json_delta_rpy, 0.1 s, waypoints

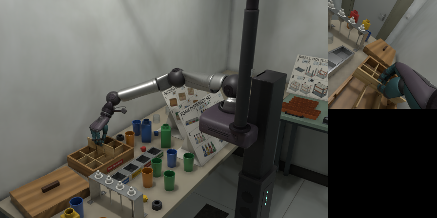R 588 378 117, -7 10 -99, -5 99 10, 0, tips 15 39 124, 24 53 126, 7 53 125, -10 43 57, -21 40 53. Base. Camera -637 1313 1026, 59 -69 -43, -76 -65 0

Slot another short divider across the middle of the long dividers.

{"arm": {"position": {"x": 0.6, "y": 0.2, "z": -3.1}, "rotation": {"roll": 0.1, "pitch": -0.1, "yaw": 0.0}, "thumb": {"thumb_x": 1.9, "thumb_y": 14.1, "thumb_z": -5.1}, "index": {"index_x": -1.5, "index_y": -6.2, "index_z": -2.2}, "middle": {"middle_x": -1.0, "middle_y": -7.9, "middle_z": -4.5}, "ring": {"ring_x": -0.4, "ring_y": -0.6, "ring_z": -0.7}, "little": {"little_x": 0.5, "little_y": 0.3, "little_z": 0.1}}, "base": {"forward": -0.2, "left": 0.0, "turn_left": 0.0}}
